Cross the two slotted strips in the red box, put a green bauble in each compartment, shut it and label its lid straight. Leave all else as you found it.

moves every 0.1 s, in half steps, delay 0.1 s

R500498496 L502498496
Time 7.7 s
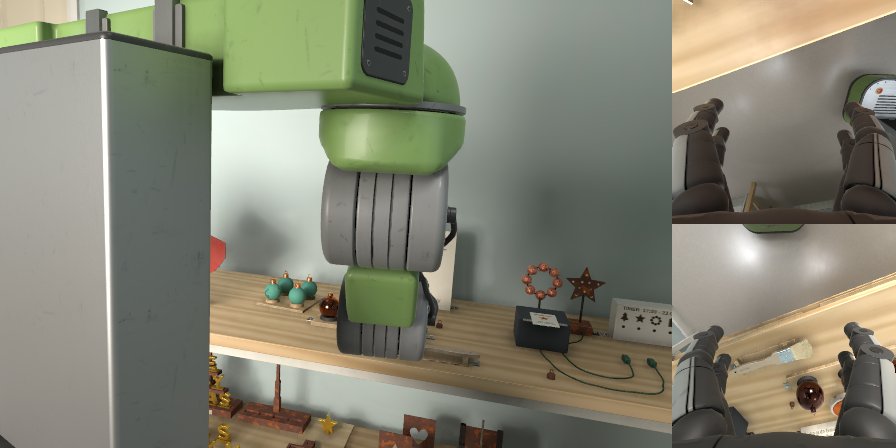C509 R531584506500600500419500558126t518426647i518574647m482574647r482426647e520537431 L338596549500600500582500442126t518574647i518426647m482426647r482574647e383548487

R500494496 L500492496
R500480496e500482504 L500478496e500480502
R500464498e500466504 L501462494e500466502
R500448498e500452504 L503448494e500454502
R500448496e500452504 L503446494e500452502
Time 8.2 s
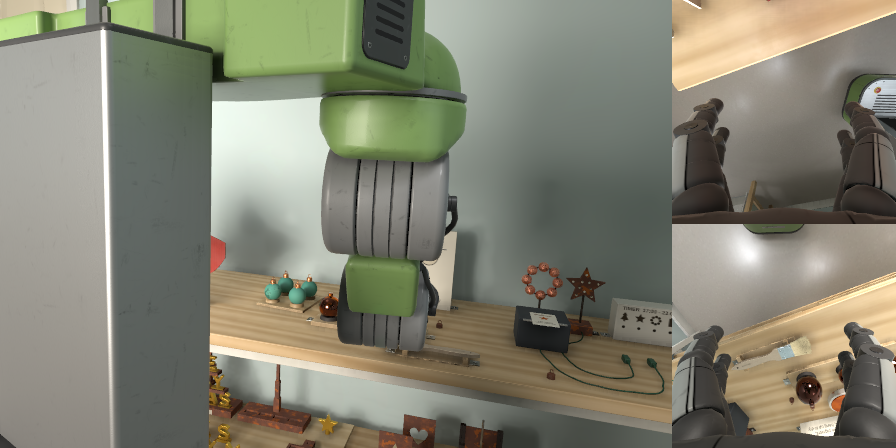C509 R531579506500600500418500558126t518426647i518574647m482574647r482426647e520533431 L338591549500600500582500442126t518574647i518426647m482426647r482574647e383545487

R501454494e500456504 L502450496e500452502
R500458496e500458502 L500456496e500454502
R500460498e500460502 L502460496e500456500
R500458498e500458504 L502458496e500456500
R500460496e500460502 L503458494e500456500
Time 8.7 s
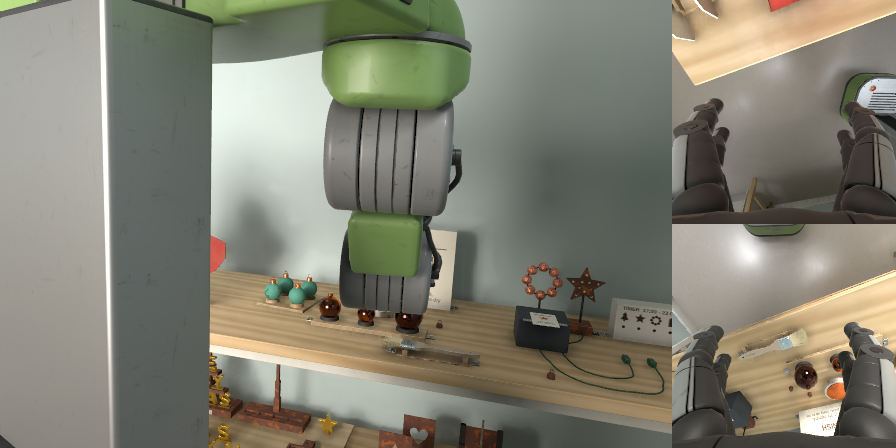C509 R531567506500600500418500558126t518426647i518574647m482574647r482426647e520522431 L338579549500600500582500442126t518574647i518426647m482426647r482574647e383534487

R501468494e500464502 L501466494e500458500
hold
R500496496
hold
hold
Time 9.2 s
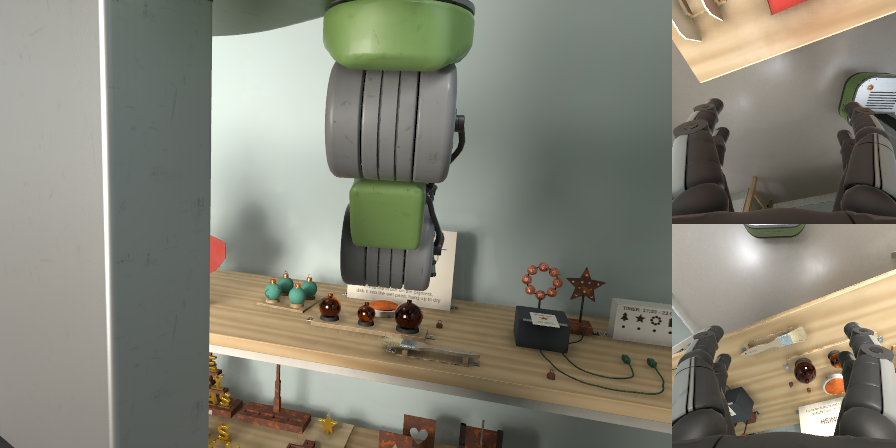C509 R531563506500600500419500558126t518426647i518574647m482574647r482426647e520516431 L338575548500600500582500442126t518574647i518426647m482426647r482574647e383527487

hold
R516496479504502498500t500503500i500498500m500498500r500502500 L521496492500512500500t500497500i500503500m500503500r500497500
R533496463507502495500t500508500i500492500m500492500r500508500 L543498488500526500500t500492500i500509500m500509500r500491500
R556496441509504493500t500512500i500488500m500488500r500512500 L572502484500544500500t500488500i500512500m500512500r500488500
R573494426511504491500t500510500i500489500m500489500r500511500 L590504480500556500500t500489500i500511500m500511500r500489500
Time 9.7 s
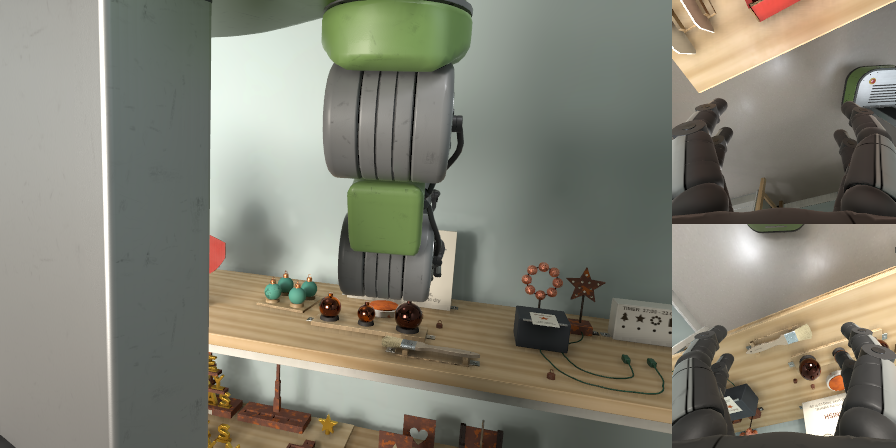C509 R536562502502600503419500559120t518432647i518568647m482568647r482432647e521518427 L344575548500600500574500433120t518568647i518432647m482432647r482568647e385531486

R584494417513506489500t500508500i500489500m500489500r500510500 L604508479500564500500t500492500i500511500m500511500r500489500
R588494412513506487500t500505500i500489500m500489500r500511500 L610508480500568498500t500495500i500511500m500511500r500489500
R590494410513506485500t500505500i500489500m500489500r500511500 L612508480498570498500t500495500i500511500m500511500r500489500
R590494410513506485500t500506500i500489500m500489500r500511500e514566437 L610508478498572498500t500494500i500511500m500511500r500489500e568496462
R590496410513508487500t500507500i500489500m500489500r500511500 L610508478498572500500t500493500i500511500m500511500r500489500
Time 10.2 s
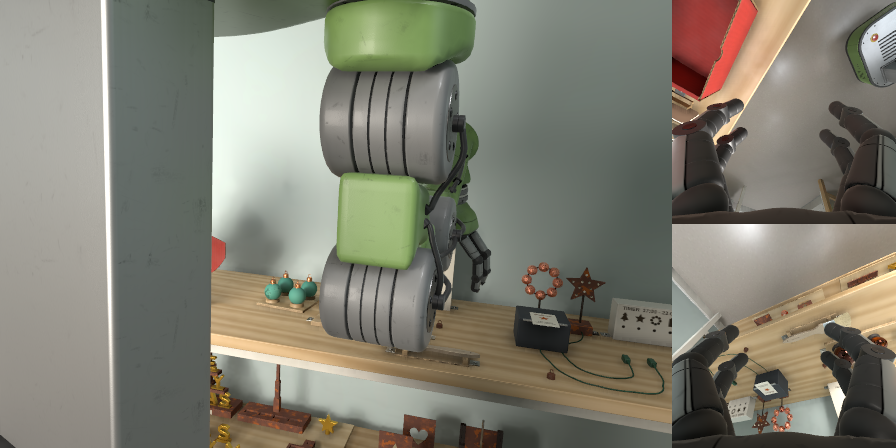C509 R558561481513598515422501563090t518444647i518551647m482551647r482449647e524527406 L370577544500600500525500403090t518556647i518450647m482450647r482550647e401543480

R590498410513508487500t500508500i500489500m500489500r500511500e513562445 L610510480498570500500t500492500i500511500m500511500r500489500
R592496410513506487500t500508500i500489500m500489500r500511500 L610512480498570498500t500491500i500512500m500512500r500488500
R590496410513506487500t500509500i500488500m500488500r500512500 L610510480498570498500t500491500i500512500m500512500r500488500
R590496410513508487500t500509500i500488500m500488500r500512500 L608506482500570498500t500491500i500512500m500512500r500488500
R588496412513508485500t500509500i500488500m500488500r500512500 L608508480500570498500t500491500i500512500m500512500r500488500
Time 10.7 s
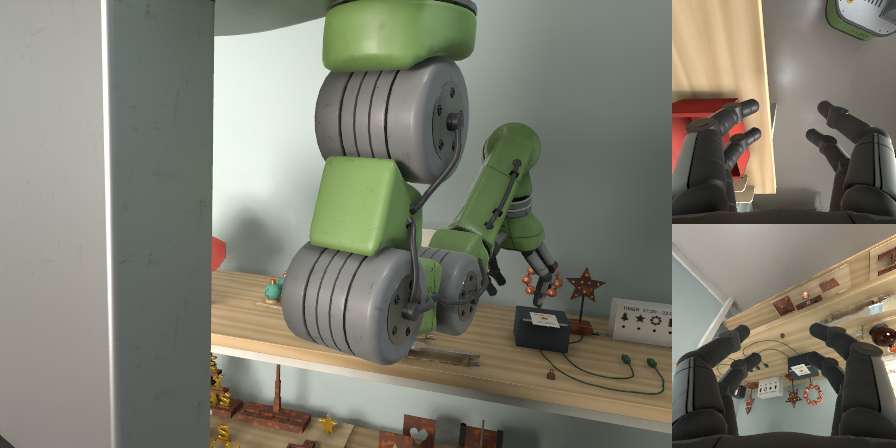C509 R581560459524593527426500567061t518457647i518534647m482534647r482466647e527542391 L399580539500600500462500407060t518542647i518467647m482467647r482533647e416544470

R584494417513506487500t500511499i500494499m500494499r500506499 L608508480500570498500t500488500i500513500m500513500r500487500
R573496426511506489500t500512499i500495499m500495499r500505499 L608508480498568500500t500488500i500506500m500506500r500494500
R557498443509504491500i500499500m500499500r500502500 L608508482498568500500t500487500i500505500m500505500r500495500
R540498459507504493500t500505499i500489497m500489497r500512497 L608510482500570498500t500496499i500503499m500503499r500497499
R520498478502502496500t500501500i500499500m500499500r500501500 L608510482500570498500t500493498i500513496m500513496r500487496
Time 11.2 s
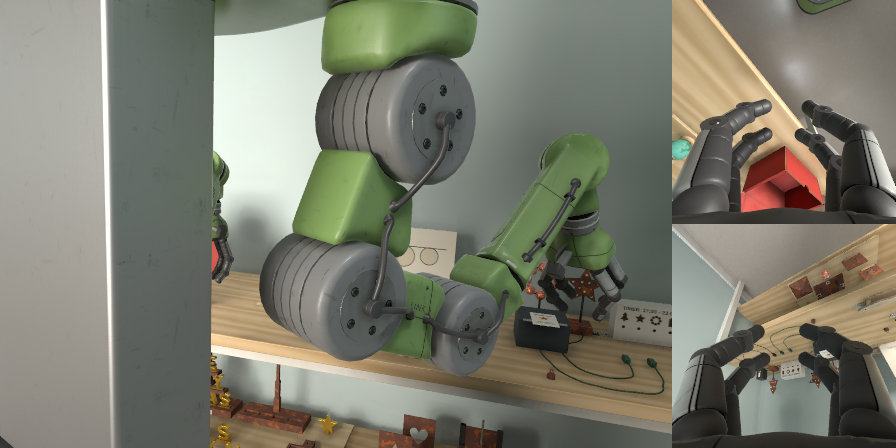C509 R600559442534587535429499570036t518472646i518525646m482525646r482476647e529549382 L427582535500600500415499447029t518525647i518479647m482479647r482521647e428546463

Rt500502500i500497499m500497499r500503499 L608508482500570498500t500497500i500501500m500501500r500499500
Rt500511497i500488496m500488496r500512496 L608508482500568500500t500496501
Rt500501501i500503501m500503501r500497501 L608510480500568500500t500499500i500499500m500499500r500501500
Rt500500501 L608510480500570498500t500498500i500498500m500498500r500502500
L606508481498570498500
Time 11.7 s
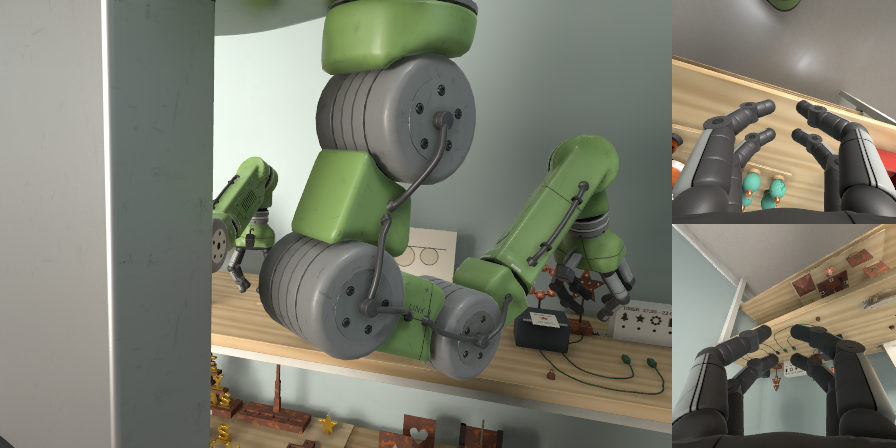C509 R602559440535587535430500571023t518478646i518517645m482517645r482483645e529549381 L455585531499600500400499507021t518520646i518483646m482483646r482517646e437546459

L598508483500564498500
L590506484500558498500
L570504486500544498500i500499501m500499501r500501501
L547502490500532498500
L523500494500516498500
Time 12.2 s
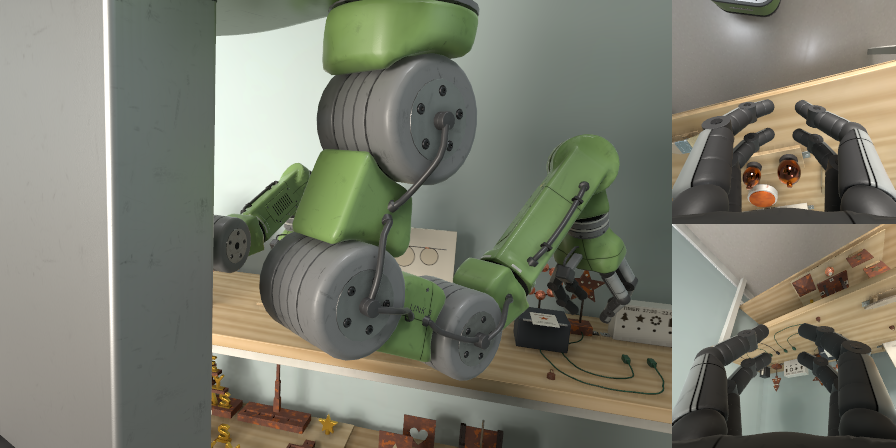C509 R602559440535587535430500571031t518476646i518523647m482523647r482477647e529549381 L478587527500600500416500554022t518519647i518481647m482481647r482519647e446545460

L506498497
hold
L498498498500500500500
hold
hold
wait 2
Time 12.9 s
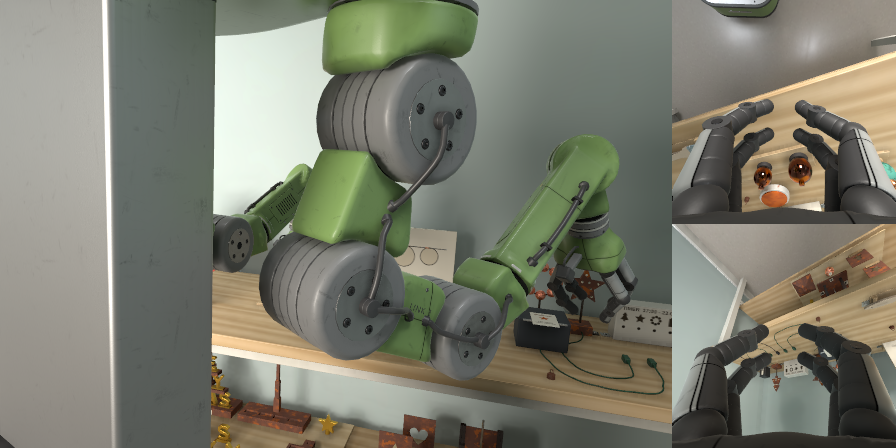C509 R602559440535587535430500571031t518476646i518524647m482524647r482477647e529549381 L480587527500600499418500558022t518519647i518481647m482481647r482519647e447545460

hold
R498498496 L496498498
Le493452487
R498498498
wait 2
R498498498 B500502501
B501506502
B502513505
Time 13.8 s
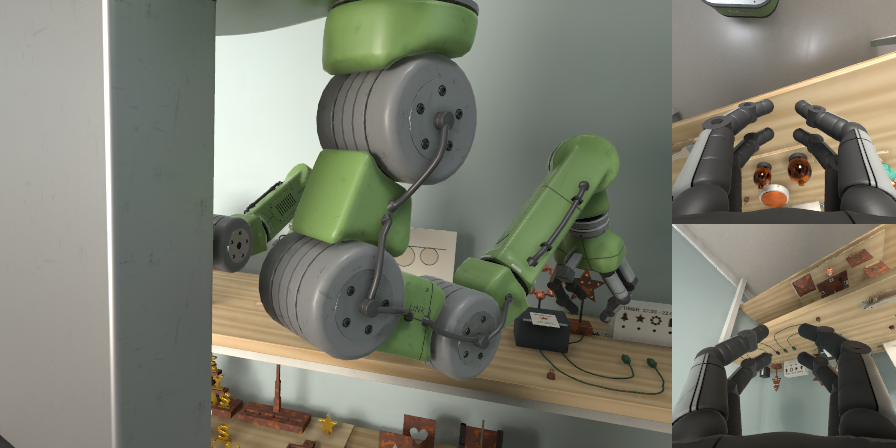C509 R602559440535587535429500571031t518476646i518524647m482524647r482477647e529549381 L479587527500600499418500558022t518519647i518481647m482481647r482519647e447545460

B504521507
B505530510
B506537512
B507543515
B508548517
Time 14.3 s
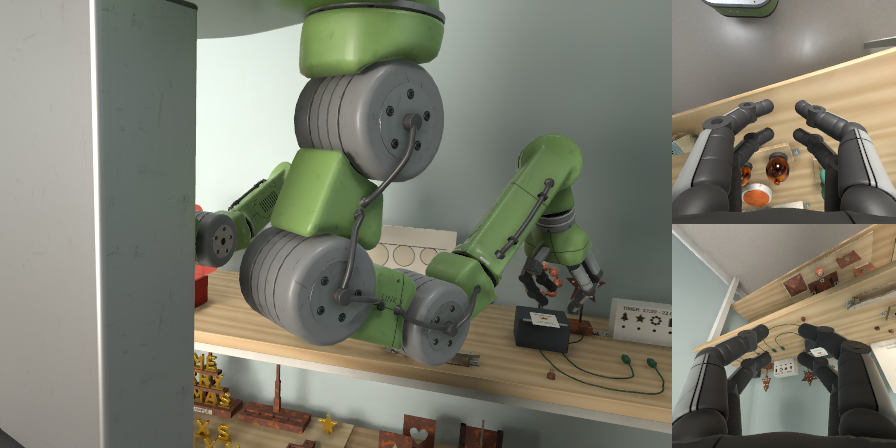C509 R592559452534587536427500569031t518476646i518524647m482524647r482477647e520549391 L467587535500600500417500556022t518519647i518481647m482481647r482519647e436545468

B508553519
B508558520
B509562521
B510566523
B510569524
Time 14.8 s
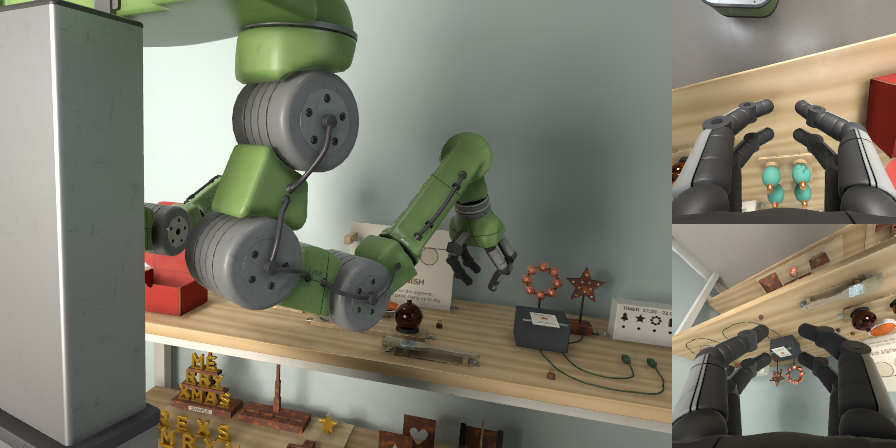C509 R566559480532587539423500564031t518476646i518524647m482524647r482477647e499549415 L436587555500600500413500550022t518519647i518481647m482481647r482519647e409545486

B511571525
B511571524
B511571525
B510570524
B510569524
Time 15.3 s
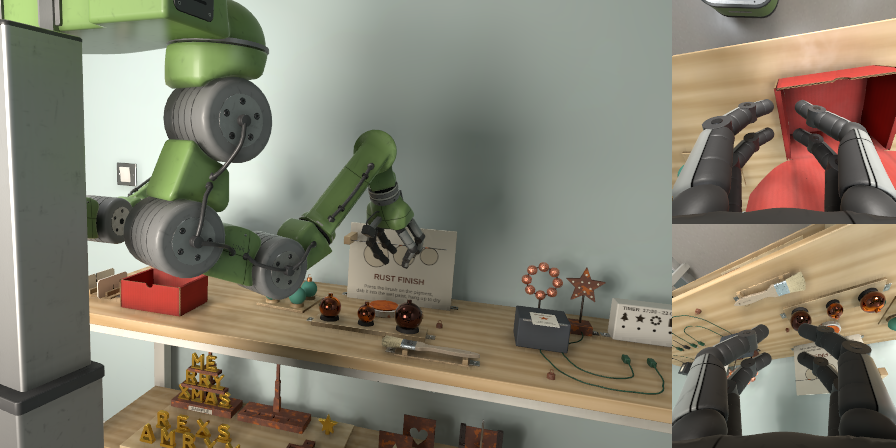C509 R529558515528587541418500557031t518476646i518524647m482524647r482477647e469549443 L393587578500600499409500542022t518519647i518481647m482481647r482519647e373545506

B510567523
B510564522
B509560521
B508555519
B508550518
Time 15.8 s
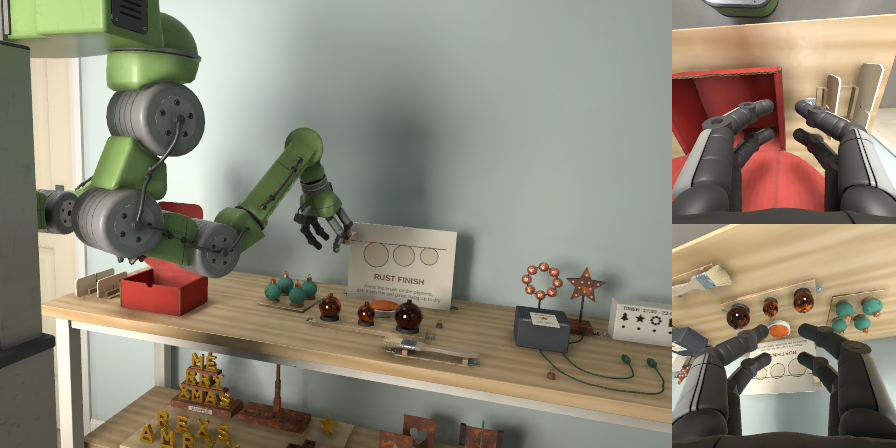C509 R492558543525587543413500550031t518476646i518524647m482524647r482477647e438549467 L351587595500600499406501534022t518519647i518481647m482481647r482519647e338545522

B507544515
B506538513
B505531511
B504524509
B503516506
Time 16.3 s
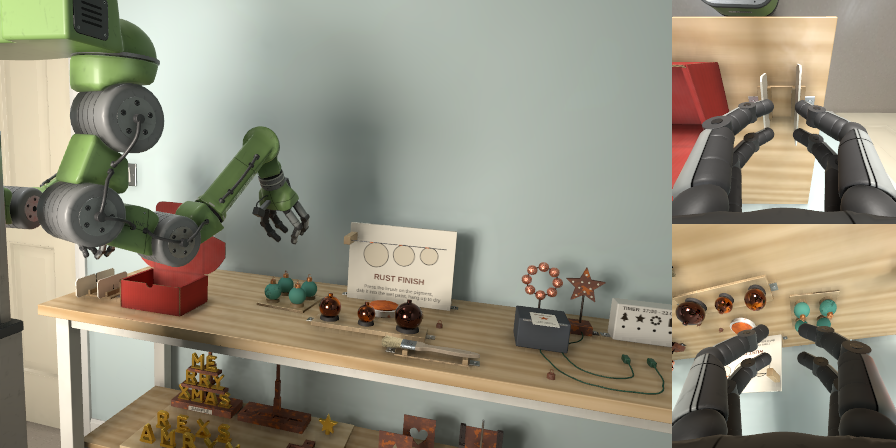C509 R468558560523587544411500545031t518476646i518524647m482524647r482477647e418549481 L324587604500600499404501529022t518519647i518481647m482481647r482519647e315545530

B501509503
hold
hold
hold
hold
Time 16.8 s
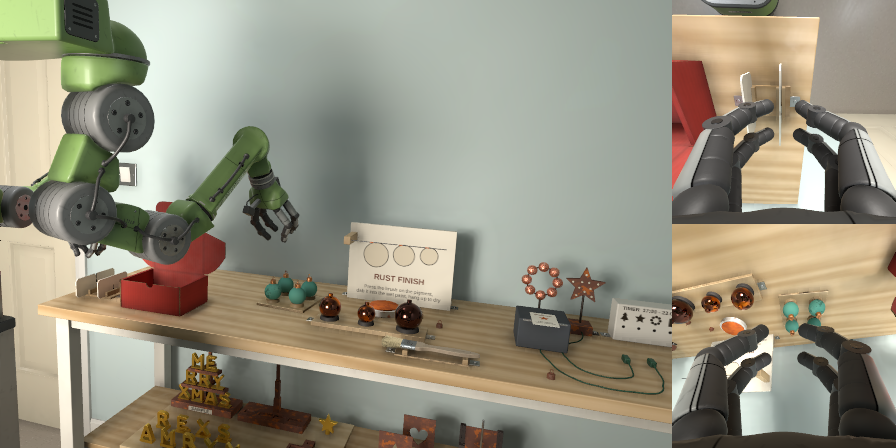C509 R463558563522587545410500544031t518476646i518524647m482524647r482477647e413549483 L319587605500600499404500528022t518519647i518481647m482481647r482519647e310545532

hold
hold
L502516504
L505532509
L509544513
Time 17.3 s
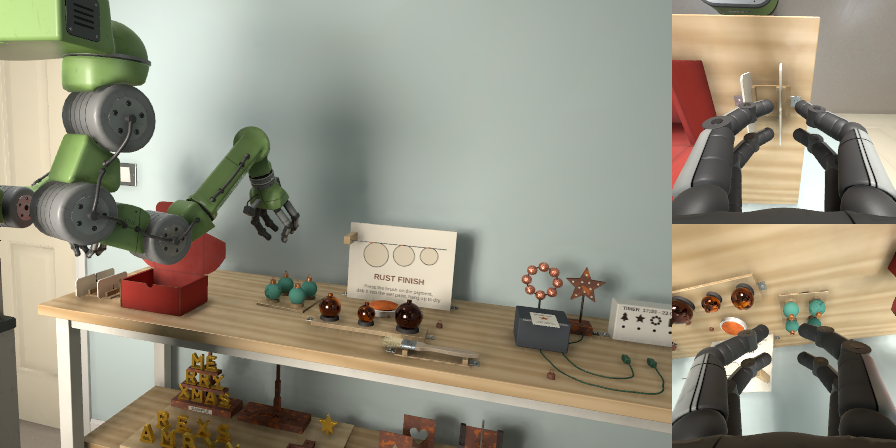C509 R463558563522587545410500544031t518476646i518524647m482524647r482477647e413549483 L319588606500600499404500528022t518519647i518481647m482481647r482519647e310546532

L511548517502498500500
L509550517
L507546513
L503536506
L502530502
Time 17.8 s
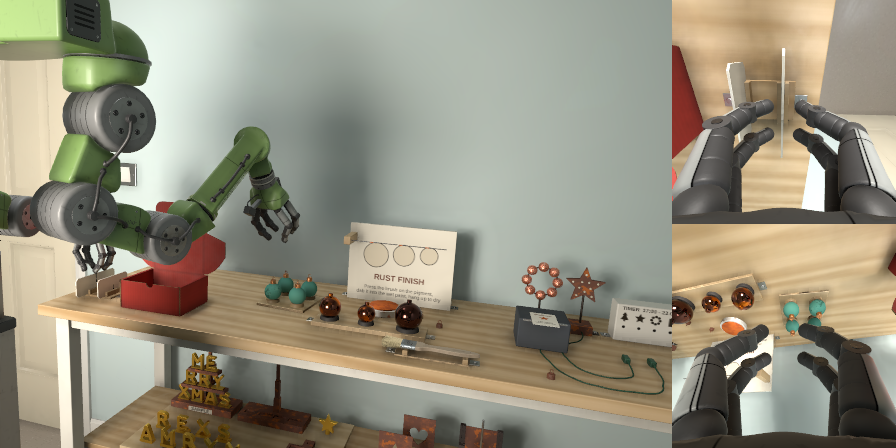C509 R463558563522587545410500544031t518476646i518524647m482524647r482477647e413549483 L321601610500600499404500527022t518519647i518481647m482481647r482519647e311552535

L500526500
L500522498
L498514498
hold
hold
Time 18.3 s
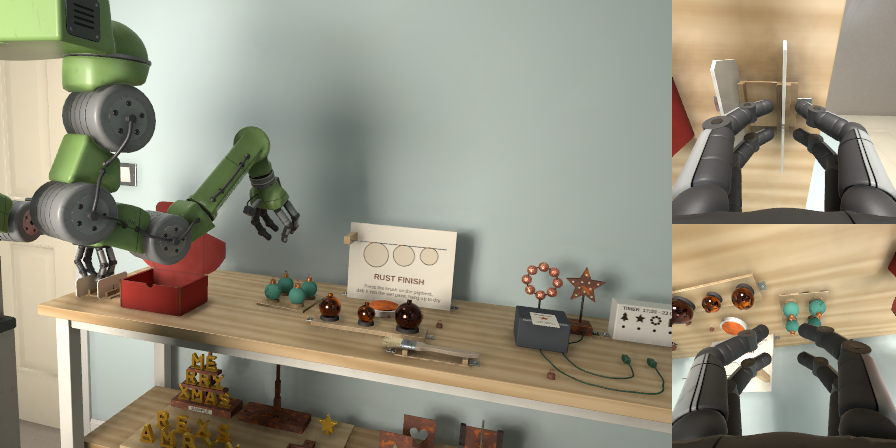C509 R463558563522587545410500544031t518476646i518524647m482524647r482477647e413549483 L321607611500600500404500527022t518519647i518481647m482481647r482519647e311554535

hold
L500498496t500497500i500504500m500504500r500496500
L502498496t500495500i500506500m500506500r500494500
Lt500495500i500506500m500506500r500494500
Lt500495500i500506500m500506500r500494500
Lt500495500i500506500m500506500r500494500
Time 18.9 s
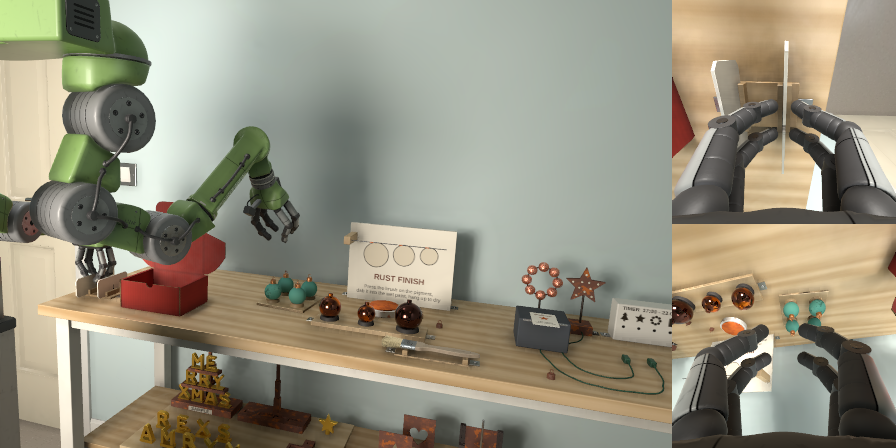C509 R463558563522587545410500544031t518476646i518524647m482524647r482477647e413549483 L322607611500600500404500527012t518514647i518486647m482486647r482514647e311554535

Lt500495500i500506500m500506500r500494500
Lt500495500i500506499m500506499r500494499
Lt500495500i500505499m500505499r500495499
Lt500499500i500503499m500503499r500497499
L500496498t500495497i500510496m500510496r500490496
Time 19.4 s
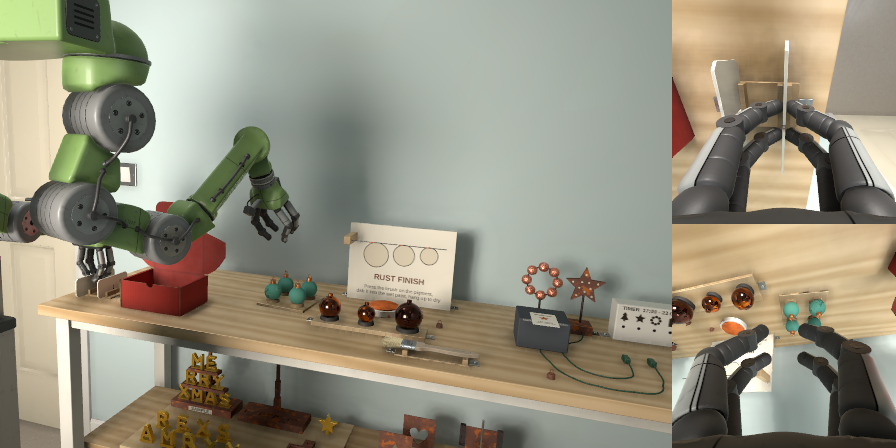C509 R463558563522587545410500544031t518476646i518524647m482524647r482477647e413549483 L322607611500600500404500527000t518508647i518492647m482492647r482508647e311554535

L500478498t500490494i500517491m500517491r500483491
L500454498t500487493i500520489m500521489r500479489
L498432498
L500418496
L509416487500510500500
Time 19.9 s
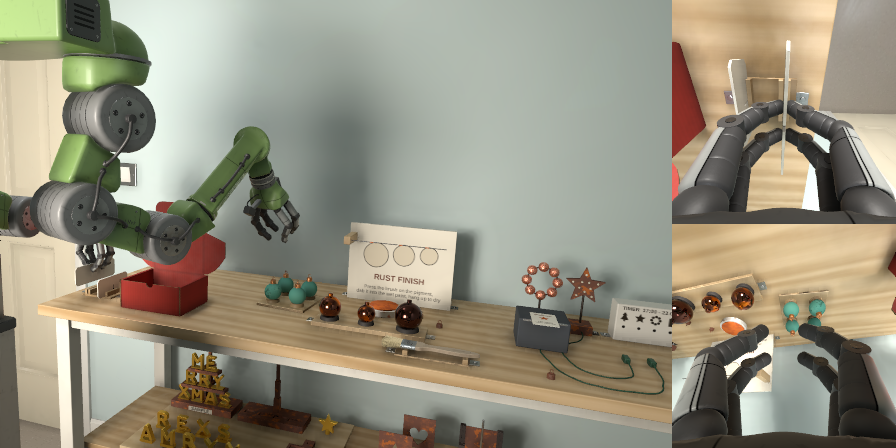C509 R463558563522587545410500544031t518476646i518524647m482524647r482477647e413549483 L322597611500600500404500527000t518507646i518494646m482493646r482507646e311551535

L520426474500522500500
L538452453498542500500
L556474439498556500500
L568490438498566500500
L575494447500568500500
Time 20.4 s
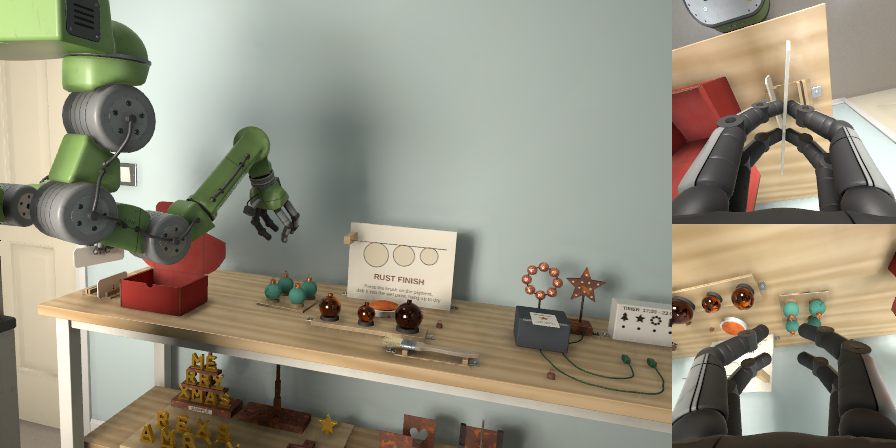C509 R463558563522587545410500544031t518476646i518524647m482524647r482477647e413549483 L331584601500600500417500556000t518507646i518494646m482493646r482507646e313544530

L584500457500568500500
L589502466498566500500
L593502476498566500500
L594502482500566500500
L594502486500566498500
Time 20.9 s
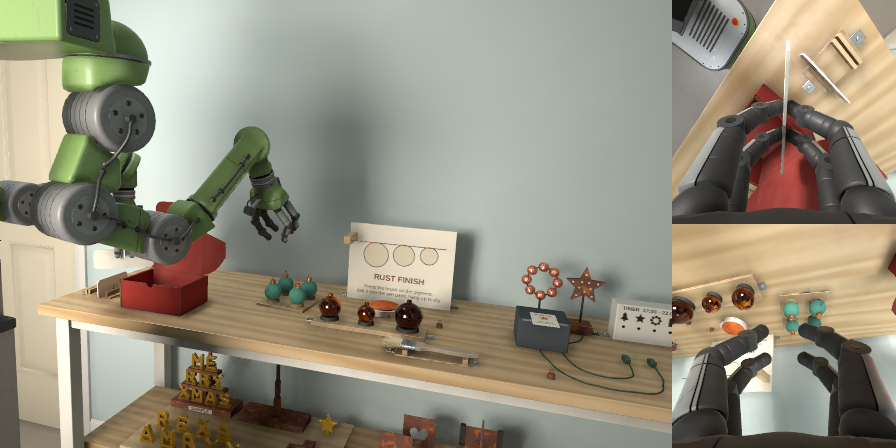C509 R463558563522587545410500544031t518476646i518524647m482524647r482477647e413549484 L353584592500600500464500593000t518507646i518494646m482493646r482507646e320542525

L593502490500566498500e543482518
L587500494500562498500e542480520
L579500497500556498500e542482520
L560502497500542498500e533488515
L540500500500528498500
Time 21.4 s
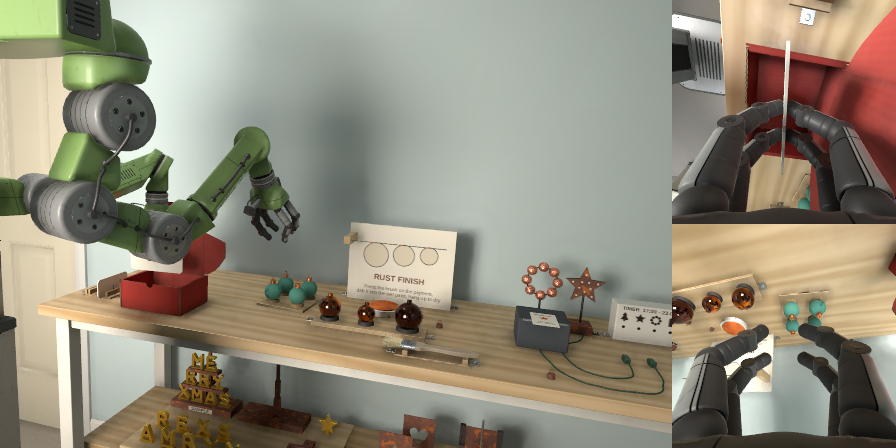C509 R463558563522587545410500544031t518476646i518524647m482524647r482477647e413549483 L376585591499600499518501598000t518507646i518494646m482493646r482507646e331538529

L518500500500514498500
L504498500502506498500
hold
hold
L498514500
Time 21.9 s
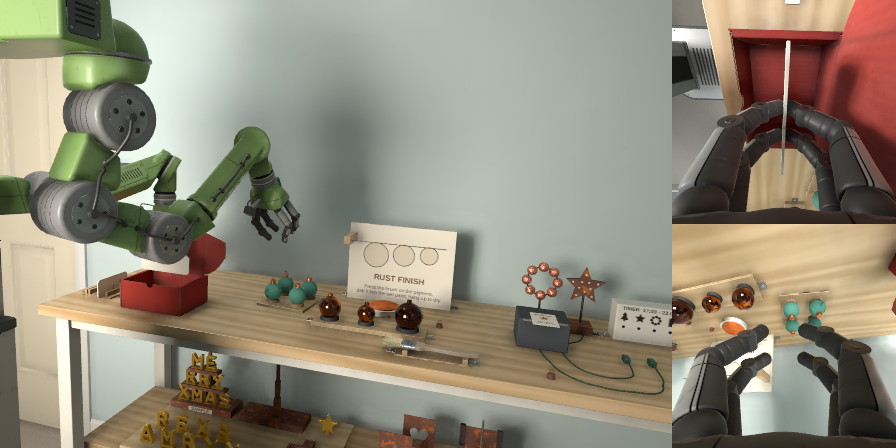C509 R463558563522587545410500544031t518476646i518524647m482524647r482477647e413549483 L380585591500600500528500596000t518507646i518494646m482493646r482507646e334536530

L500532502
L500548500
L500556500
L498562498
L498560498
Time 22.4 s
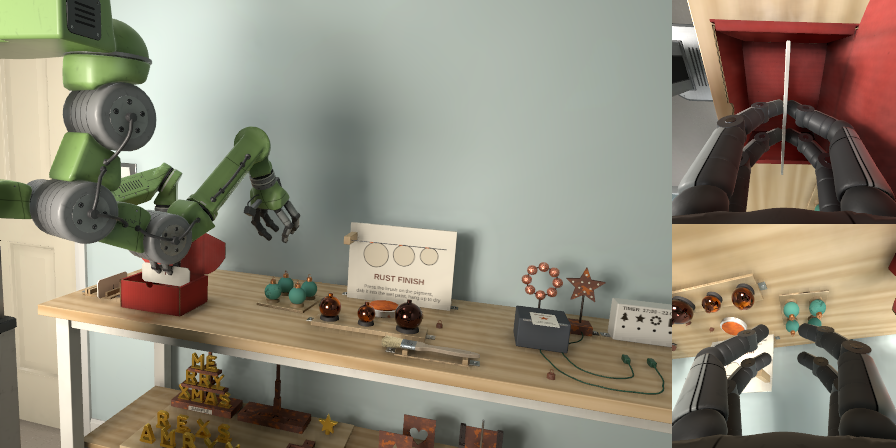C509 R463559563522587545410500544031t518476646i518524647m482524647r482477647e413549483 L381596591500600500527500596000t518507646i518494646m482493646r482507646e334541530

L496552498
L498540500
L498530498
L498522498
L498514498
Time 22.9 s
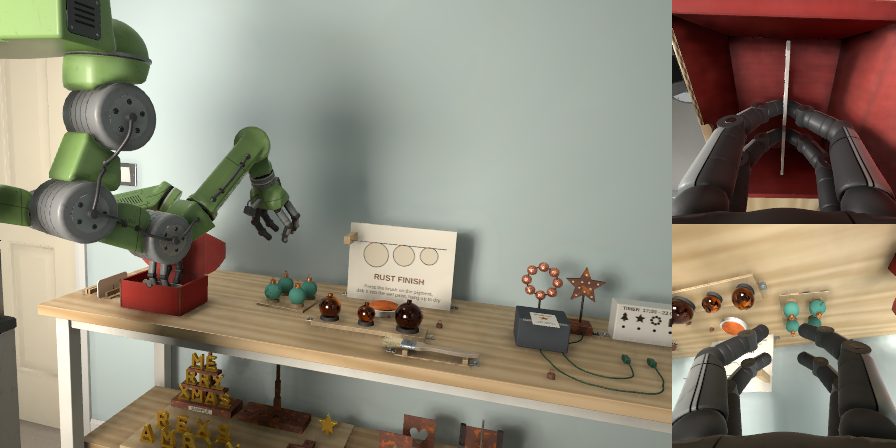C509 R463558563522587545410500544031t518476646i518524647m482524647r482477647e413549483 L380607591500600500527500596000t518507646i518494646m482493646r482507646e334547530

Li500518491
hold
hold
Lt500494497i500509496m500510495r500490495
Lt500501500i500501500m500501500r500499500
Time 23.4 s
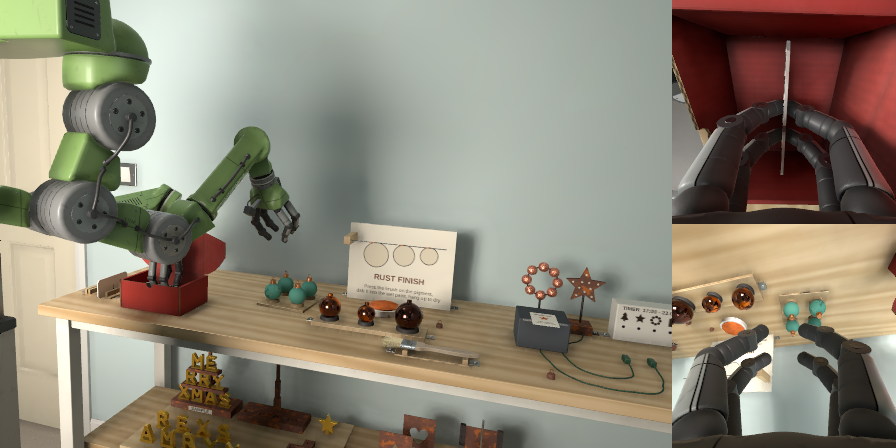C509 R463558563522587545410500544031t518476646i518524647m482524647r482477647e413549483 L380608591500600500527500596000t518507646i518494646m482493646r482507646e334548530

Li500499500m500499500r500501500
Lt500501500i500498500m500499500r500501500
Lt500502500m500498500r500502500
Lt500503500i500498500m500497500r500502500
Lt500509500i500491500m500490500r500509500
